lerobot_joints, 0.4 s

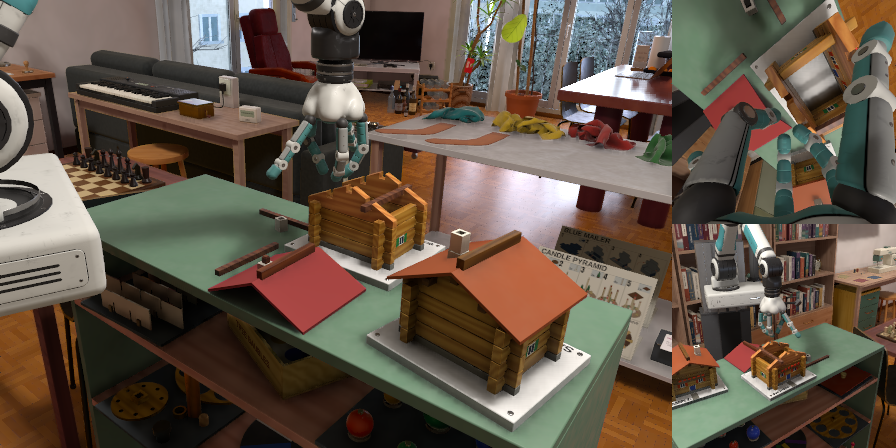R joints -12 24 104 1 52 80, 576 109 173, 1 1 -100, 36 -93 -1, 23, tips 0 -20 147, 108 -35 133, 12 16 147, -12 16 147, -111 -36 131. Torso joints 722. Base. Camera 87 -694 470, 49 78 -39, 85 -52 3
{"j1.pos": -11.5, "j2.pos": 24.0, "j3.pos": 103.7, "j4.pos": 0.6, "j5.pos": 51.7, "j6.pos": 80.1, "grip.pos": 15, "thumb_x.pos": 0.0, "thumb_y.pos": -19.6, "thumb_z.pos": 146.6, "index_x.pos": 108.1, "index_y.pos": -35.1, "index_z.pos": 133.4, "middle_x.pos": 11.5, "middle_y.pos": 15.5, "middle_z.pos": 146.9, "ring_x.pos": -11.7, "ring_y.pos": 16.3, "ring_z.pos": 146.9, "little_x.pos": -110.7, "little_y.pos": -35.6, "little_z.pos": 131.3, "t1.pos": 722.4, "forward.pos": 0.0, "left.pos": 0.0, "turn_left.pos": 0.0}

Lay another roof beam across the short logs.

{"j1.pos": -19.3, "j2.pos": 17.6, "j3.pos": 118.5, "j4.pos": 0.4, "j5.pos": 43.9, "j6.pos": 88.0, "grip.pos": 15, "thumb_x.pos": 0.0, "thumb_y.pos": -20.0, "thumb_z.pos": 146.8, "index_x.pos": 112.4, "index_y.pos": -36.4, "index_z.pos": 129.2, "middle_x.pos": 12.0, "middle_y.pos": 15.5, "middle_z.pos": 146.7, "ring_x.pos": -11.6, "ring_y.pos": 16.0, "ring_z.pos": 147.0, "little_x.pos": -114.1, "little_y.pos": -36.7, "little_z.pos": 127.7, "t1.pos": 722.4, "forward.pos": 0.0, "left.pos": -0.1, "turn_left.pos": 0.0}
